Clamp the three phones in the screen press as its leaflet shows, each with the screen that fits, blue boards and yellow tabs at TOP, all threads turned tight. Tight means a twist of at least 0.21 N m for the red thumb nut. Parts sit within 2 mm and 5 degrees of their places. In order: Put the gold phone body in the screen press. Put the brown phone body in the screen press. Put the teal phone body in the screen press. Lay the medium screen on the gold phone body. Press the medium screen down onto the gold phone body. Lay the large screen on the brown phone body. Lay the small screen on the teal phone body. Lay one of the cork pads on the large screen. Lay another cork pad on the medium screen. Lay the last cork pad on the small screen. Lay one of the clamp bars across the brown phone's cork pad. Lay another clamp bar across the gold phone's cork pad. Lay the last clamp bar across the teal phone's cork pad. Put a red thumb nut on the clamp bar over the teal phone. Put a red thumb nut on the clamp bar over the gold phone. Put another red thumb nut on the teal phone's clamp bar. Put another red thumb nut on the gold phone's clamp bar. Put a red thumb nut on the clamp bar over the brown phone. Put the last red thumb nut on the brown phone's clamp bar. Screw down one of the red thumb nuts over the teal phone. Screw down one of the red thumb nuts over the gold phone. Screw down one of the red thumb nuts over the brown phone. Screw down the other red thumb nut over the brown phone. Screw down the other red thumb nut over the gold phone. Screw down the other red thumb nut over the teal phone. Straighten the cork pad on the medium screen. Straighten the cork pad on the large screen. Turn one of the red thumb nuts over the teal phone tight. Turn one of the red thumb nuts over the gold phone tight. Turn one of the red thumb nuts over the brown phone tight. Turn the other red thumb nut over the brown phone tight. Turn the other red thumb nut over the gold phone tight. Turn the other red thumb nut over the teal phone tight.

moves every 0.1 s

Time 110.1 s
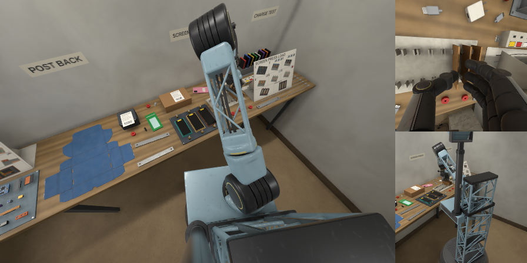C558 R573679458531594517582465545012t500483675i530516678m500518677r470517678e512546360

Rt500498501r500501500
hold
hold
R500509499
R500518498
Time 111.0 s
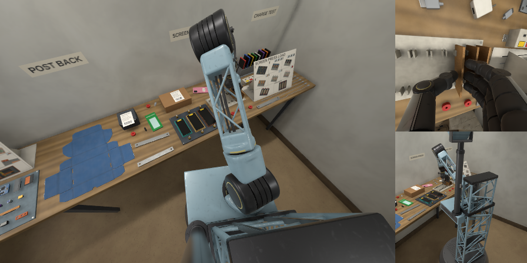C558 R574687458531593517582465545013t500481676i530517678m500517678r470517678e512550363

R500506500t500505500i500494500m500495500r500495500
R500502500m500495500
Rt500505500i500494500m500494500r500496500
Rt500505500i500494500m500494500r500495500
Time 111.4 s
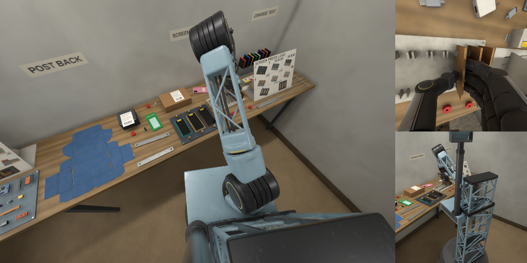C558 R574689458531593517582464545004t500485676i530512679m500512678r470513678e512551364

Rt500499500i500499499m500499499r500495500
Rt500501500i500497499m500498499r500499500
Rt500506498i500495498m500496498r500499499
Rt500511495i500492497m500493497r500496497
Rt500514494i500491497m500491497r500494497
Ri500491496
hold
Rr500494498
R500499500500500499500
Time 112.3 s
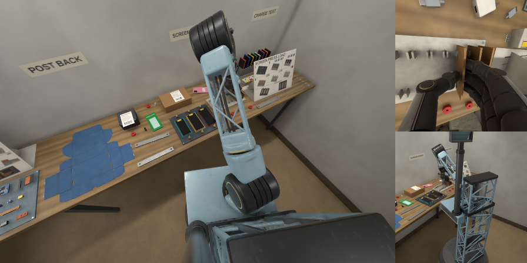C558 R574689458531594517582465545000t500487676i530510679m500511678r470511678e512551364

hold
hold
hold
hold
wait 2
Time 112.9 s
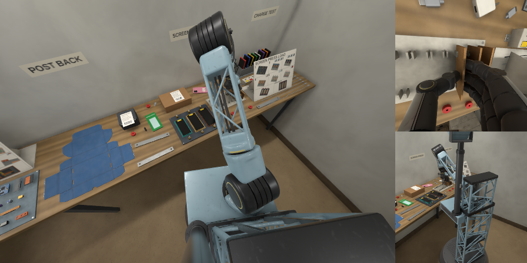C558 R574689458532593517582464545000t500487676i530510679m500510678r470511678e512551364

R500491500
R500483499
R499475499501500500500
R497475496
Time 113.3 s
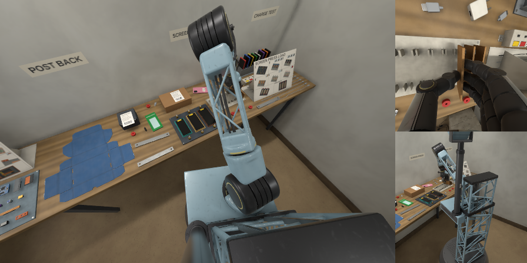C558 R573681458531593518582464545000t500487676i530510678m500510678r470511678e512548361

R485482484
R471491470500500499500
R463497464501500498500
R462500462501500498500
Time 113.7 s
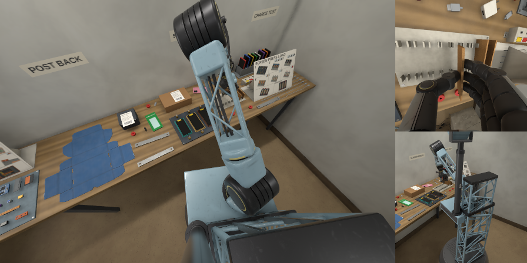C558 R561677445533592519581462544000t500487676i530509678m500510678r470511678e504540351

R462502462500500498500
R462502462500501498500
R462502462500501498500t500513494i500493498r500494497e464496468
R463503463500500498500
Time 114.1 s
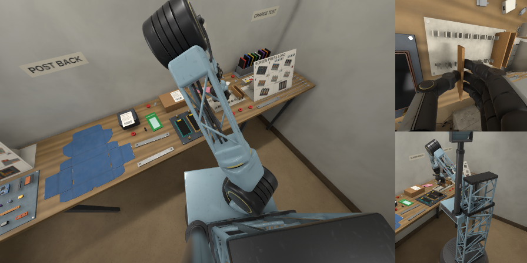C558 R544678428535591520580459544000t500487676i530510678m500510678r470511677e489536336

R463504464500500498500
R464504465
R466506467
R469508468
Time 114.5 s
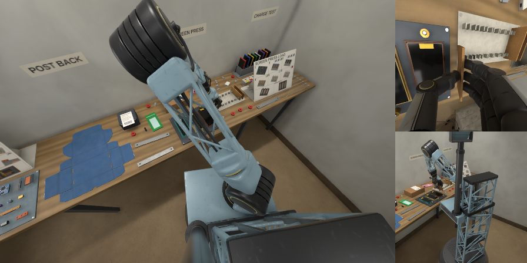C558 R529680413537591521579458544000t500487676i530510679m500510678r470511677e477535322

R473508472
R477506477500500500500
R487504487
R496502495
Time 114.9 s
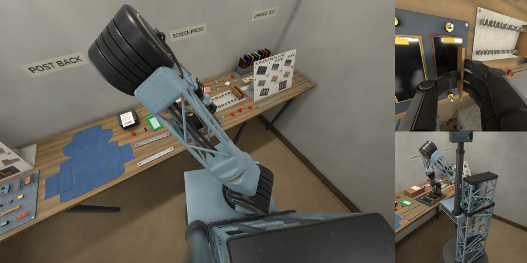C558 R521682405537590521579457544000t500487676i530509679m500510678r470511677e471536314

hold
hold
hold
hold
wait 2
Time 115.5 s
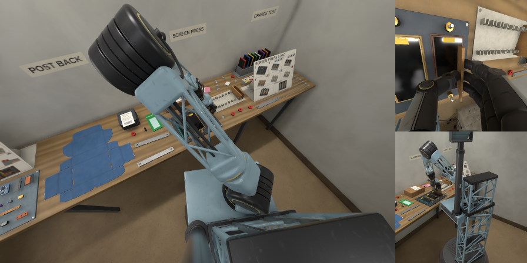C558 R521682405537591521579458544000t500487676i530509679m500510678r470511677e471536314

R502504502500501500500
R504508503499502499500
R503508502
R501506500t500510496i500495498m500495498r500496499
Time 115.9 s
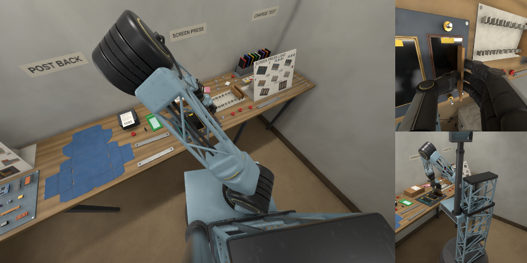C558 R522685406538590519580457543000t500487676i530510679m500510678r470511677e470538316

Rt500503498i500498499m500498499r500499499
R501501500t500499500i500501500m500501500r500501500
hold
Rt500499500i500501500m500501500r500501500
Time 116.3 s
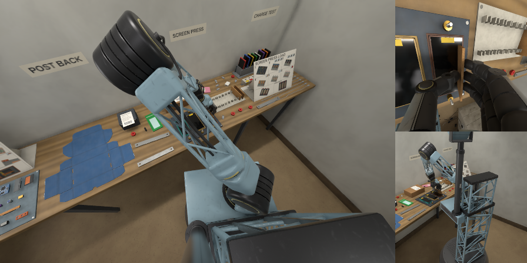C558 R522686406538590519580457543003t500485676i530511679m500512679r470512678e470539317

Rt500499500i500501500m500501500
Rt500498500i500502500m500502500r500502500
Rt500498500
hold
Rt500499500i500503500m500502500
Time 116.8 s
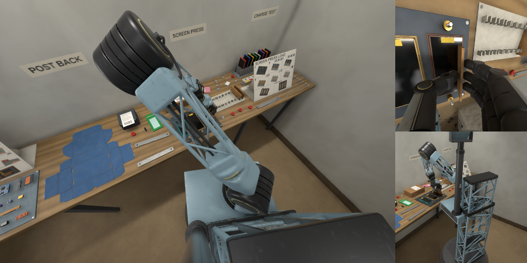C558 R522686406538590519580457543007t500483676i530513679m500513679r470514678e470539317

Ri500503499r500501500
R498500499t500497500i500504499m500504499r500503500
R496500498t500499500i500502500m500502500r500501501
R495500497t500496500i500504500m500504500r500504500
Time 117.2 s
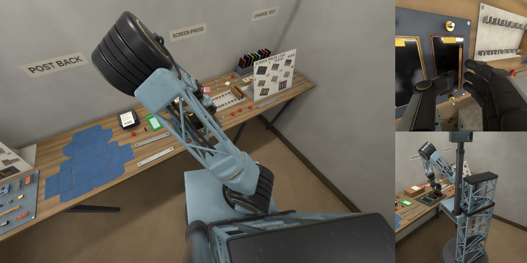C558 R521686405538590519580457543012t500481676i530516678m500516678r470516678e469539316

R496501497500499500500t500498500i500502500m500502500r500502500
R497503497t500495500i500505500m500505500r500505500
R497504498t500499500i500501500m500501500r500501500
R497503499500499501500t500496500i500504500m500504500r500504500
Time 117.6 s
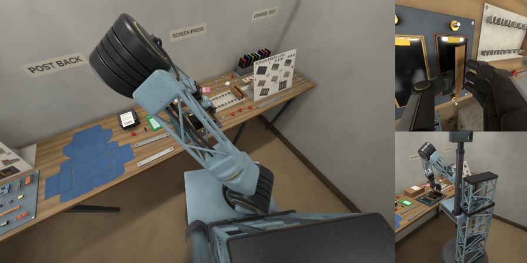C558 R519687404538590520579457543018t500478676i530520678m500520678r470520678e468539315

R497503499t500499500i500501500m500501500r500501500
R497505498t500495500i500505500m500505500r500505500
R495506497t500494500i500505500m500505500r500506500
R494504497t500495500r500505500
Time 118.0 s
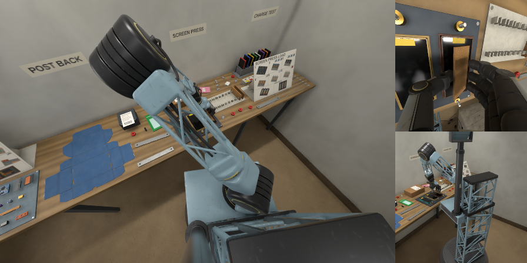C558 R518689403537591520579458544028t500474676i530525678m500525678r470525678e468539316

R495502497
R495501497t500497500
R496501498
R496501498t500496501
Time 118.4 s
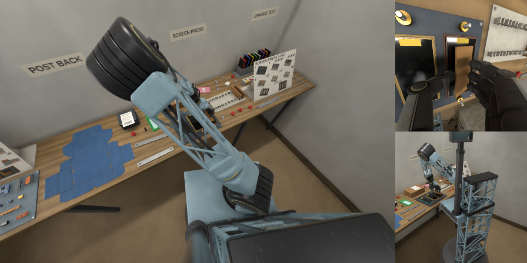C558 R516689402537591520579458544029t500474675i530526678m500526678r470526678e467540314

R497501498t500496501
R497500498t500495501
R497499499t500496501
R498494499t500499500
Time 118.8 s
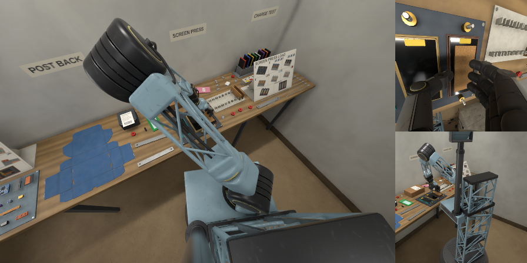C558 R514689401537591520579458544033t500470676i530526678m500526678r470526678e466540313

R499489499t500501500
R499487499
R499487499
R500492500
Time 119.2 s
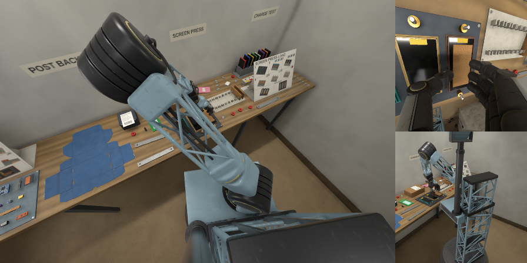C558 R514684401537591520579458544032t500471676i530526678m500526678r470526678e467537310

hold
hold
R500500500
hold
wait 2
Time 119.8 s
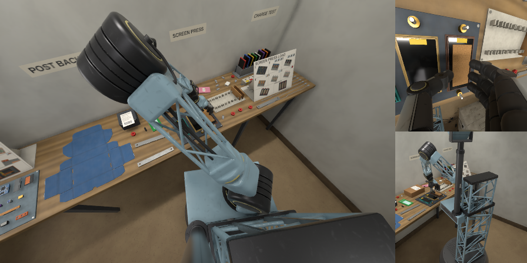C558 R514684401537591520579458544032t500471676i530526678m500526678r470526678e467537309

hold
R501486501
R504475504t500502500i500499500m500499500r500499500
R518479515t500503500m500498500
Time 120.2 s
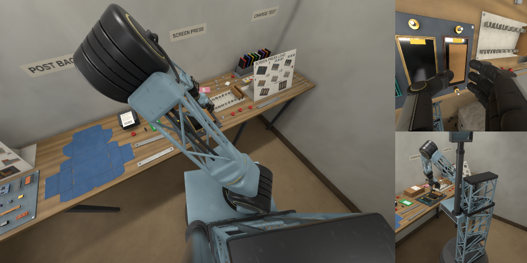C558 R515677403537591520579458544031t500472676i530526678m500526678r470526678e469534308

R533491530t500501500
R541498538499500501500t500501500i500499500
R542498537t500504498i500497499m500498499r500497499
R542498536500500501500t500502500i500498500m500498500r500497500
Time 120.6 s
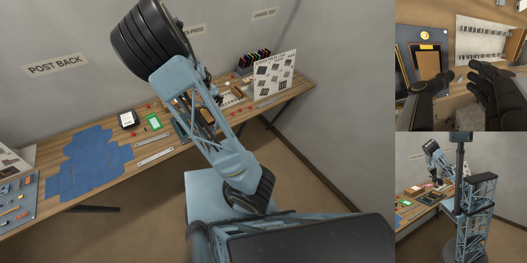C558 R533676418536591519580459544026t500474675i530524678m500524678r470524678e479534322

R540500537500500501500t500503500i500499500r500499500
R541500538500500501500t500499501
R541499537500500501500t500503500i500497500m500497500r500497500
R541498536500500502500i500499500m500498500r500499500
